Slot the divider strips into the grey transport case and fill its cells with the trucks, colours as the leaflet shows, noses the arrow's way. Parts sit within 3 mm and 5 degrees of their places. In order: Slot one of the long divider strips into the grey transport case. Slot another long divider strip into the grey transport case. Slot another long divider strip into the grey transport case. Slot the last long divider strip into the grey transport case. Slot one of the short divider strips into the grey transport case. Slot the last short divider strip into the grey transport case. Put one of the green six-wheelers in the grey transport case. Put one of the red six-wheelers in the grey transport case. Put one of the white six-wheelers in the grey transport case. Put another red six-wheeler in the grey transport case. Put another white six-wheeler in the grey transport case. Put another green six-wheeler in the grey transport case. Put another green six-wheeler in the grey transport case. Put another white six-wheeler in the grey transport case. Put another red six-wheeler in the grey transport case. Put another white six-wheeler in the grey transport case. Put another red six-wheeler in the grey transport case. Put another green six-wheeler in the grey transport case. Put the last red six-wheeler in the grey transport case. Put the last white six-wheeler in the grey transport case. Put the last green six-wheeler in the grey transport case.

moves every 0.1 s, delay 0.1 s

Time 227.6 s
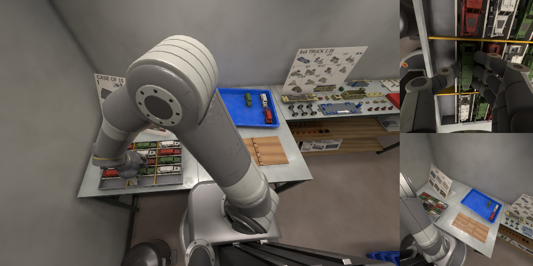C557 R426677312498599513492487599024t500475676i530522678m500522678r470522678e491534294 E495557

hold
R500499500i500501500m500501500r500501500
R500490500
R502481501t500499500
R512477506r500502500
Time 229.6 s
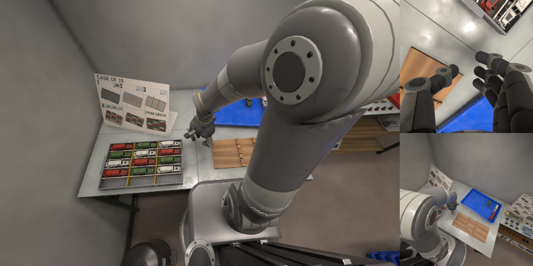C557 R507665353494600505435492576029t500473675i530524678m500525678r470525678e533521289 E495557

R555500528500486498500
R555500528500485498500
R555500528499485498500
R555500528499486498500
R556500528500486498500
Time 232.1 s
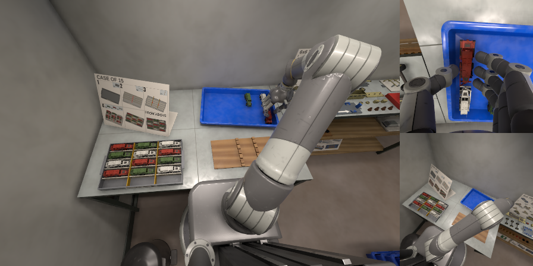C557 R606673402500600500400500506029t500473675i530524678m500525678r470525678e574549326 E495557

R500513500
R500509500
R500504500
hold
hold
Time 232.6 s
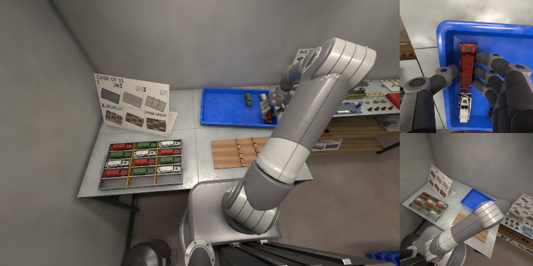C557 R607678402500600500400500506029t500473675i530524678m500525678r470525678e575551328 E495557

hold
Rt500503501i500496500m500496500r500495500
Rt500504501i500495500m500495500r500494500
Rt500504500i500495500m500495500
Rt500500499i500500499m500495500r500499500
Rt500508497i500497499m500497499r500496498
Rt500515494i500493497m500494497r500492497
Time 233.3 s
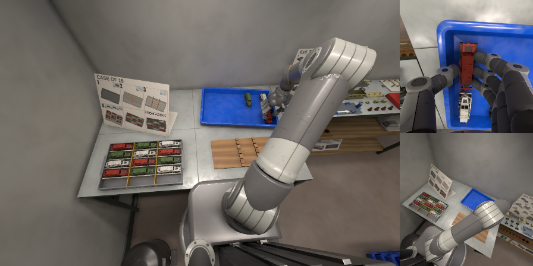C557 R607678402500600501400500506024t500474676i530522678m500521679r470522679e575551328 E495557

R500499500t500521492i500490497m500491496r500490496
R500491500
R500481500i500490497
R500473500m500490497r500490497
R497471500
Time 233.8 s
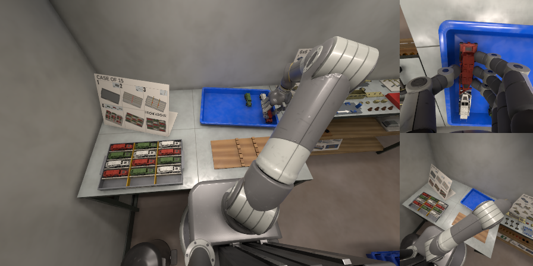C557 R607672402500600501400500505022t500477675i530522678m500522678r470521678e573548325 E495557

R487473497
R473478493
R457487490500503500500
R446495488500507501500
R442499487499511501500
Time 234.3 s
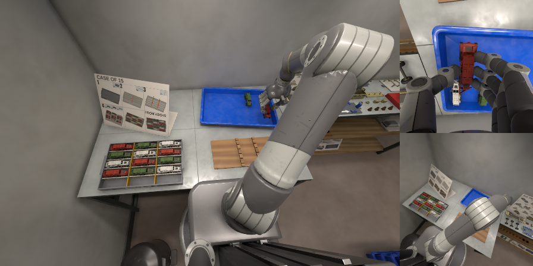C557 R592661399500600501400500509021t500477675i530522678m500522678r470521678e563538318 E495557

R442500487499513501500
R441500486500514501500
R442500486500514502500
R442500486500514502500
R442501487500514501500
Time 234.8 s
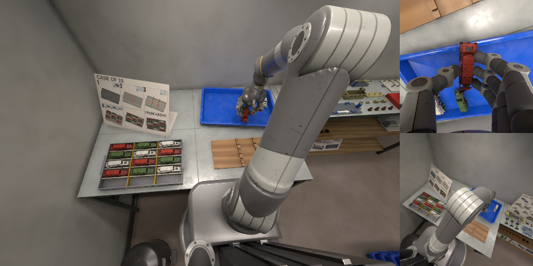C557 R560661391499600501406498534021t500477675i530522678m500522678r470521678e549531312 E495557

R441500487500514501500
R442500486500514502500
R443500486501515502500
R442500485501515501500
R442500483500514501500t500517494m500489496r500489496
